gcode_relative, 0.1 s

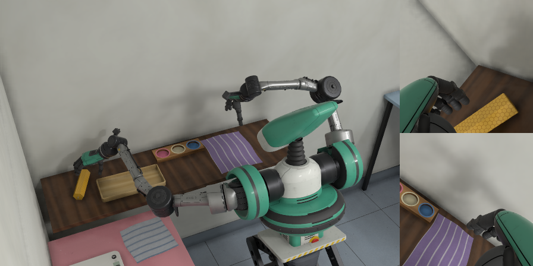R 422 85 322, 0 0 -100, 100 0 0, 96, tips 15 -12 123, 21 106 124, 4 106 125, -13 107 122, -28 104 102. L 589 677 87, 9 17 -98, -40 -89 -19, 70, tips 15 -4 125, 21 -89 126, 4 -89 125, -13 -90 122, -28 -90 109. Base. Camera -933 825 1403, 73 -32 -61, -39 -92 0

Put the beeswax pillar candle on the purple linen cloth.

T2 G91 G1 X0.4 Y5.8 Z-0.1 A-1.3 B0.5 C0.4 S69.8
